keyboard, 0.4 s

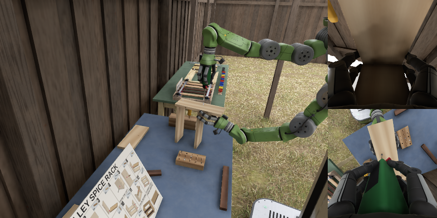R 241 381 1161, -1 100 -1, -65 -2 -76, 18, tips 19 -16 145, 18 18 145, -18 18 145, -18 -18 145. L 242 553 1134, -82 -37 43, -46 0 -89, 92, tips 18 55 147, 18 -54 146, -18 -54 146, -18 54 146. Base. Camera 790, 1 43 90, 100 -3 0

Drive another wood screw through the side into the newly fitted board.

R> f3 s1 x15 L> x15
